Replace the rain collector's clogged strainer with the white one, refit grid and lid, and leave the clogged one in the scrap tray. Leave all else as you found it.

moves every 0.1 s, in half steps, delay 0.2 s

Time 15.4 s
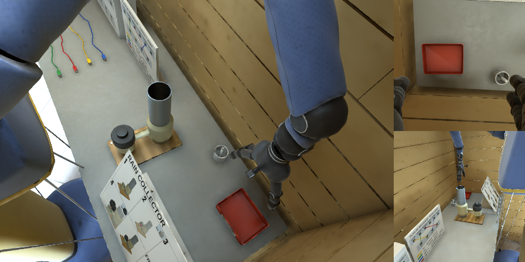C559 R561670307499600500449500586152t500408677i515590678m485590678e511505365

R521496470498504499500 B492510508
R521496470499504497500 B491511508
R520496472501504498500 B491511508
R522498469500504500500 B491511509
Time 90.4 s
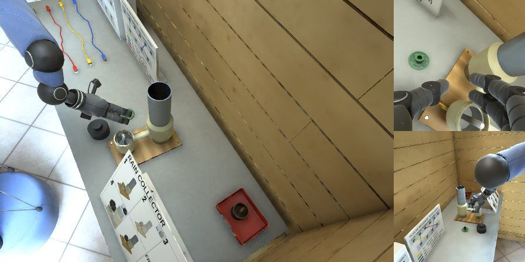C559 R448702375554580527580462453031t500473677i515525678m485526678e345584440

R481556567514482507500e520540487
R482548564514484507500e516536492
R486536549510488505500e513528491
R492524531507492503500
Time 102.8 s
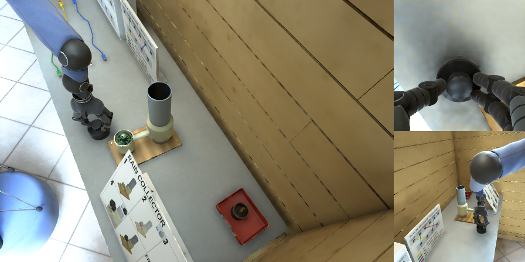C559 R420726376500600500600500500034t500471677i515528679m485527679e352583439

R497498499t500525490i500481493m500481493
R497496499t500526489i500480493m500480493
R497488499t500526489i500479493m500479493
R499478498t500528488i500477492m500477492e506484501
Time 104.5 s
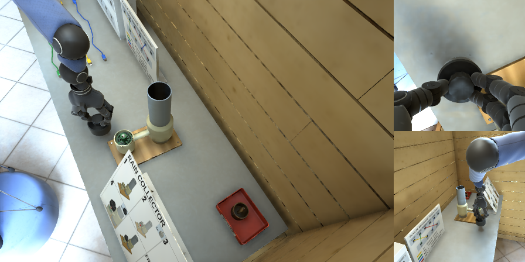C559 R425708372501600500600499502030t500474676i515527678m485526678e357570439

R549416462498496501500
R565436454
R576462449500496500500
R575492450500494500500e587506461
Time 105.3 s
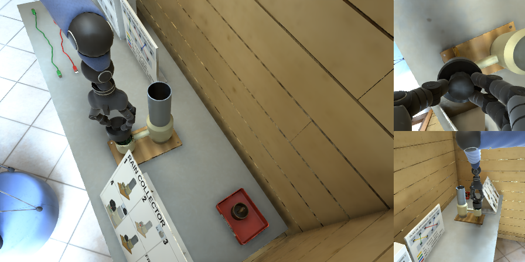C559 R451687355500600500600500507030t500474676i515527678m485526678e384556428

hold
R497498499
hold
hold
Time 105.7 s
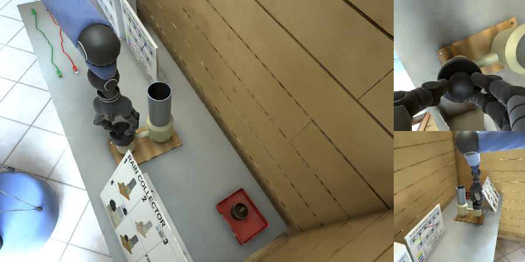C559 R452691354500600500600500507030t500474676i515527678m485526678e386560427

hold
R497502499i500476491m500478492
R497508499
R497510499
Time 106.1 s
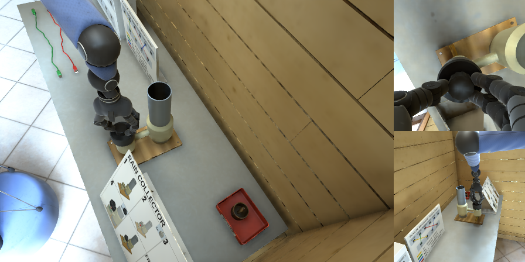C559 R452692354500600500600500507030t500474676i515527678m485526678e386560427

R497508499
hold
R497498499
hold
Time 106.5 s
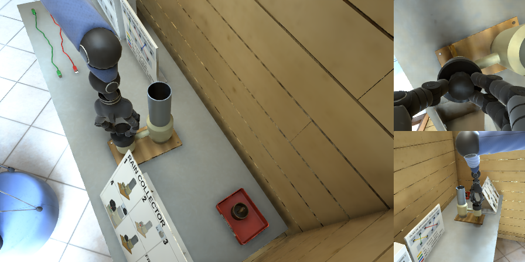C559 R452694355500600500600500507030t500473676i515527678m485526677e386562427

hold
R498498501500534500500e510492494
R498498501502568499500
R498498501502584499500e517476489
R500496504500592500500i500478492
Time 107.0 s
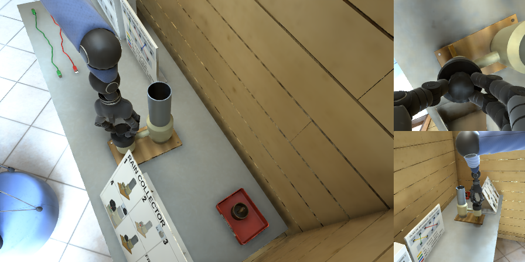C559 R452695354500600500599500490030t500473676i515526677m485525677e387560426

R500496504500596500500e515468490
R500496504502596499500
R502496503502596499500
R502496503502596499500e521468482
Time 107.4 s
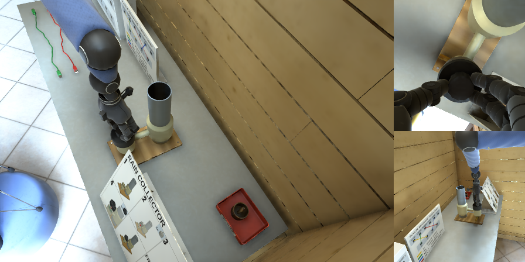C559 R453695355500600500570500429030t500473676i515526677m485526678e390553424

R503496501502596499500
R503496501502598499500
R503498501500600500500e525466479
R503496501502600499500
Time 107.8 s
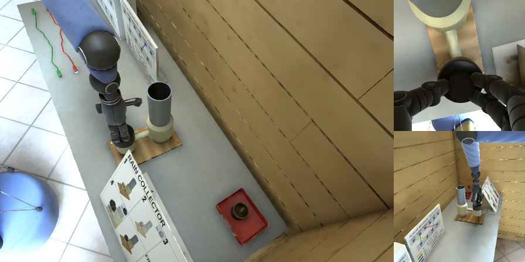C559 R453695355500600500506500400030t500473676i515526677m485526677e393546421

R503498498502600499500
R503498498502600499500e529468472
R502496496502600499500
R502498496502600499500
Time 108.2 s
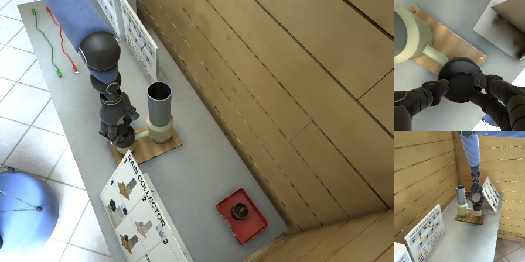C559 R453695355500600500435500424030t500474676i515527677m485526677e398537416

R500498496502600499500e528470470
R500498496501600497500
R500498496499600498500
R497498495500602500500e530468465
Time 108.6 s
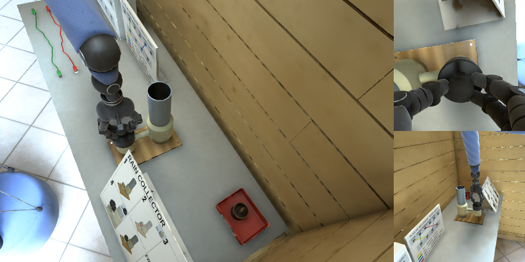C559 R454695355500600500402500479030t500473676i515527677m485526677e401531412

R497498495502602499500
R497498495501600497500
R495496496499598498500
R495496496499598498500
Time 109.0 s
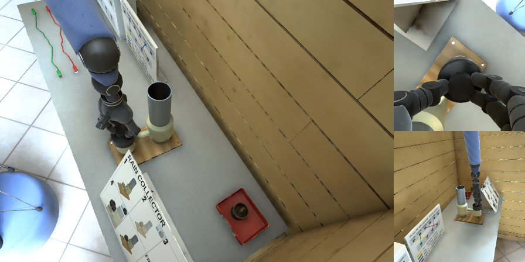C559 R454695354500600500415499553030t500474676i515527677m485526677e407523405

R495496496500594500500e511498491
R493496497502584499500
R494496499499556498500e505504497
hold
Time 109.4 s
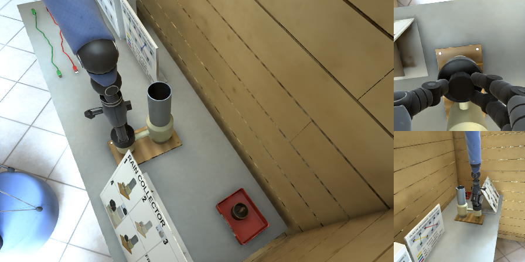C559 R453695354500600500480500598030t500474676i515527677m485526677e410518400

hold
R496496498500500500500t500525490i500479493m500479493
Rt500512496i500490497m500490497
Rt500499500i500501500m500501500
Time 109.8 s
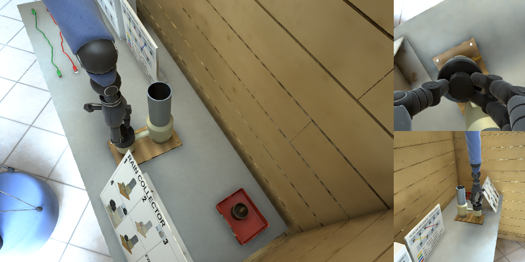C559 R453695354500600500498500600030t500473676i515527677m485526678e410518399

Rt500498500i500502500m500502500
Rt500497500i500502500m500502500
Rt500497500i500503500m500503500
Rt500495500i500505500m500505500
Rt500495500m500506500
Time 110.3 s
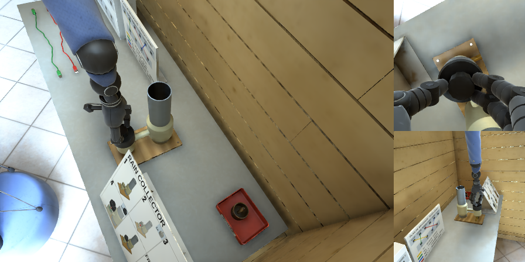C559 R453695354500600500498500600037t500470676i515530678m485529678e410518400

Ri500502500m500504500
Rm500501500
hold
R498496501499476498500
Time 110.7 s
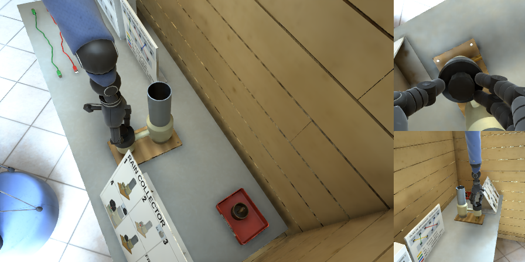C559 R453695354500600500498500600047t500465676i515534678m485535678e410518400

R498496501499444498500
R498494501500420500500
R498494501500406500500
R500496500500402500500e487536525
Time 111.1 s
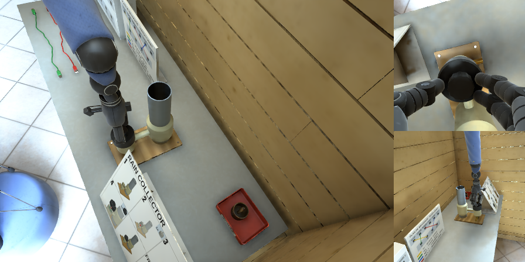C559 R453695354501600500470500595047t500465676i515534678m485534678e408520403

R499496498500402500500
R499496498500400500500
R498496501500400500500
R497496502500402500500e485540524
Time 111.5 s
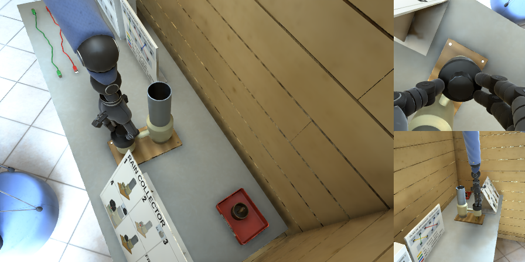C559 R453694354500600500413500550047t500465676i515534678m485534678e403527409

R498496501500402500500
R497498499500402500500e489538519
R497498499500402500500
R496498500500400500500
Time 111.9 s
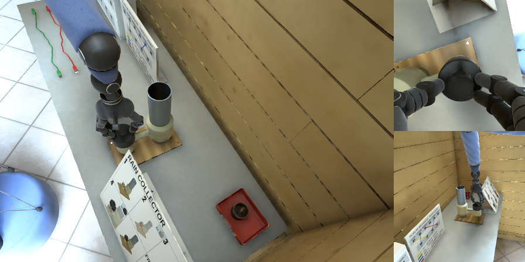C559 R454694355500600500403500477047t500465676i515534678m485534678e398535415

R497496499500400500500e486542519
R496496500500402500500
R496496498500402500500
R496498500500404500500e492538510
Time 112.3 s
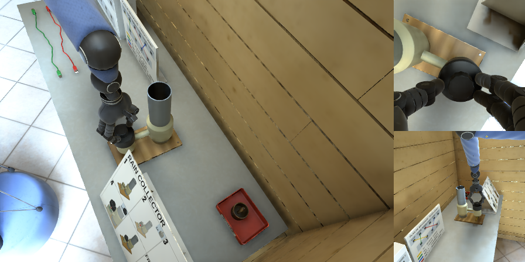C559 R454694355500600499446500416047t500465676i515534678m485534678e394543420

R497498499500406500500
R496498498500406500500
R496496498500404500500e494538506
R494496499500404500500
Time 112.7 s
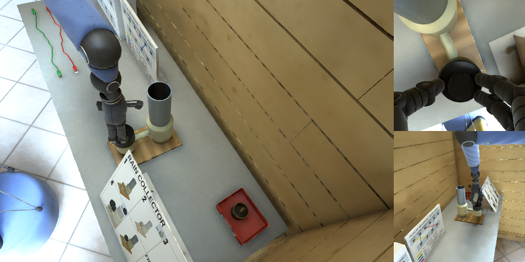C559 R453694355500600499516499401047t500465676i515534678m485534678e390551424

R496496498500406500500
R496498498500406500500e496532505
R499498498500406500500
R498498497500408500500
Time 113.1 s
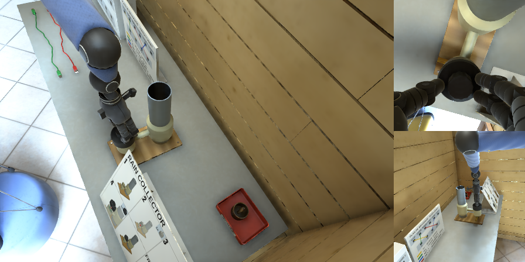C559 R453694355500600499577499436047t500465676i515534678m485534678e387559426

R496498498500414500500
R497496499500432500500e500520500
R497496499500464500500
hold
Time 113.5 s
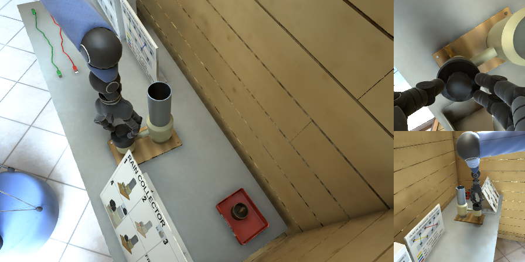C559 R453694355500600500600500503047t500465676i515534678m485534678e385566428

hold
hold
Rt500506500i500494500m500493500
Rt500511500i500489500m500488500
Rt500501500i500499500m500499500
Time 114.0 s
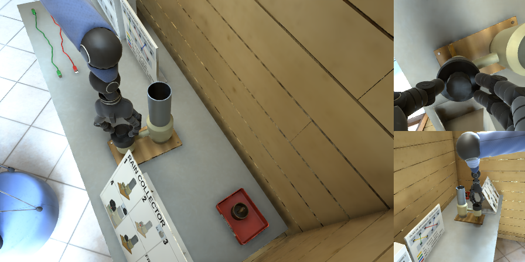C559 R453694354501600500600499507046t500465676i515534678m485534678e385566428

Rt500508497i500495498m500495498
Rt500518493i500489496m500488495
Rt500528489i500480493m500480493
R499496498500512500500i500484495
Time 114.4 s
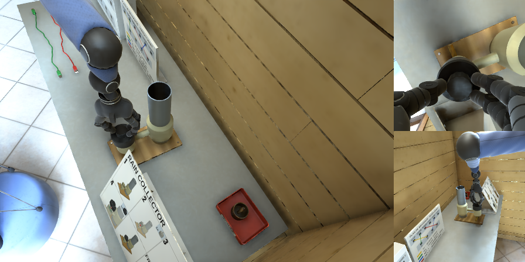C559 R453694354500600500600500507034t500470676i515526677m485527677e385566428

R499496498500542500500t500528489i500482494m500480493
R500496500500572500500
R500496500502588499500e517476489
R498496501502594499500
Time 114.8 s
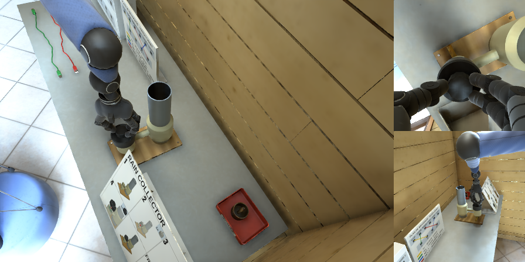C559 R453694354500600500600500493030t500472675i515524676m485526677e385565427

R500496500500596500500e517472489
R500496500500596500500
R499496498502596499500e519468488
R497496499502596499500
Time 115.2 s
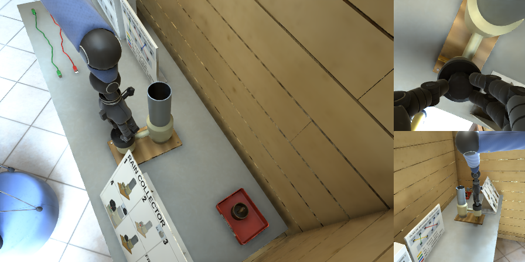C559 R453694355500600500573500432030t500472675i515524676m485526677e388559426

R499496498500596500500e521470484
R497496499500594500500
R497496499502594499500
R497496499502598499500e521468482
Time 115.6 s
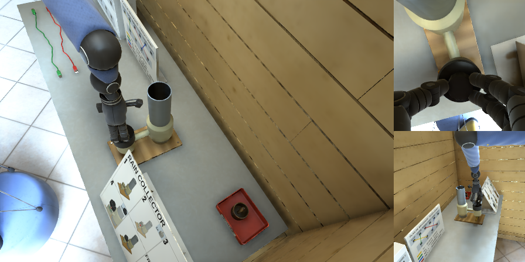C559 R453694355500600500508500400030t500472675i515524676m485526677e391551423

R497496499502600499500
R497496499500598500500
R497498499500598500500e524468478
R497498499502598499500
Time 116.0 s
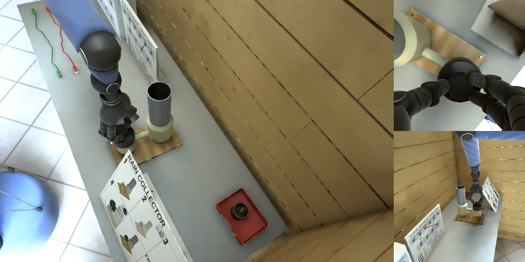C559 R453694355500600500439500421030t500473675i515524676m485526677e394543420

R497498499502600499500
R497498499502600499500
R497498499501600497500e523468473
R498498501499598498500
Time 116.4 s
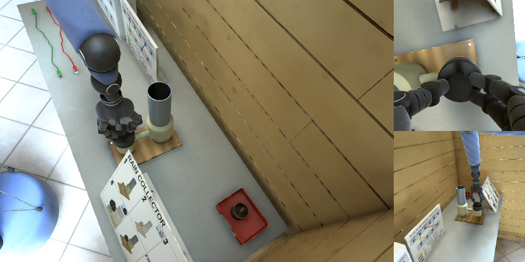C559 R453694354500600500401500484030t500473675i515524676m485526677e399536415

R498498501500598500500
R498498501502600499500
R499498498501600497500e526470467
R498498501499598498500
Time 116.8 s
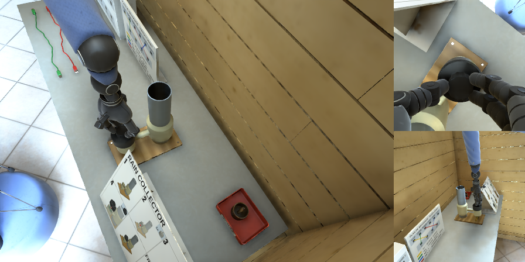C559 R453695354500600500417500556030t500472675i515524676m485526677e403528409

R500498500500592500500
R500498500502580499500
R500498500499550498500
R500498500499518498500
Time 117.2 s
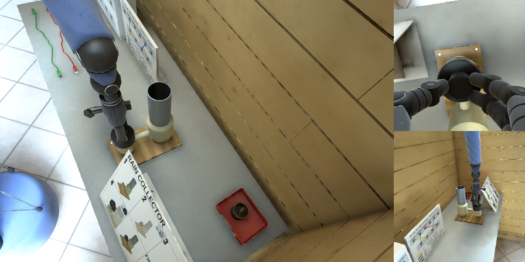C559 R453695354500600500476500597030t500473675i515524676m485526677e408520402

hold
hold
Rt500515495i500489497m500489497
Rt500501500i500499500m500499500
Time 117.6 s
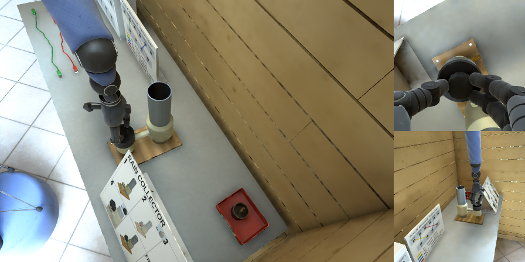C559 R453694354500600500498500600032t500471676i515525677m485526677e409518400

Rt500499500i500501500m500501500
Rt500498500i500503500m500503500
Rt500497500i500504500m500503500
Rm500503500
Ri500502500
hold
R496496498500484500500t500499500i500503500m500502500
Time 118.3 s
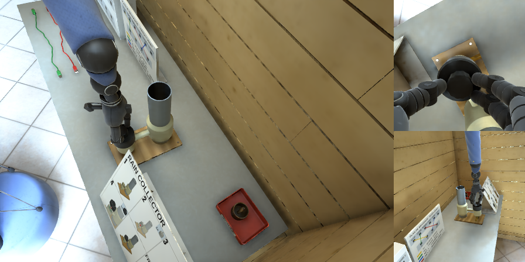C559 R453695354500600500498500600039t500468676i515529677m485529677e409519400

R496496498500454500500t500498501i500503501m500503501
R497498499500426500500i500503501e491530523
R497498499500408500500t500498501i500502501m500502501
R499496498499402498500t500499500
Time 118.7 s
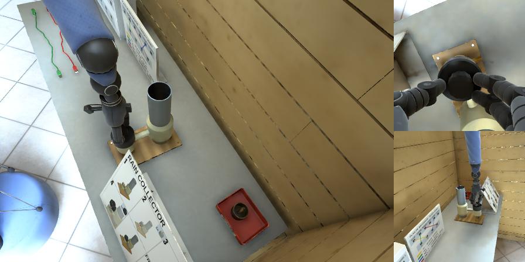C559 R453695354500600500475500597043t500466676i515532677m485532678e407521404

R497496499500402500500i500501500m500501500e485540529
R497498499500402500500
R500498500500402500500i500501500e486540526
R498498501500402500500
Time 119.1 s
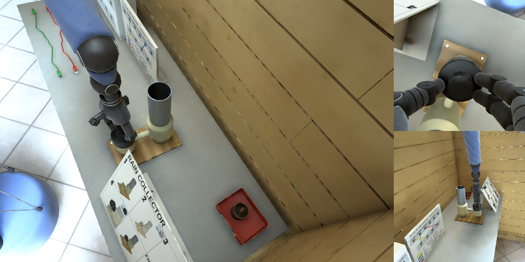C559 R453695354500600500416500554046t500465677i515533678m485534678e402529411

R497496499500400500500e485540524
R497496499500400500500
R498496501500402500500e485540521
R497498499500400500500
